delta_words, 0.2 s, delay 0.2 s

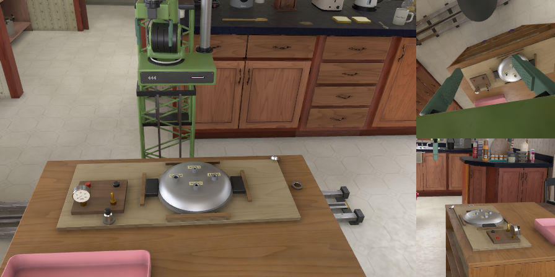R -175 443 1289, 0 100 0, 100 0 -1, 104. Base. Camera 889, 2 55 83, 100 -4 0

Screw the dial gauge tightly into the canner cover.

R left 1 tipaway 0 B498416547
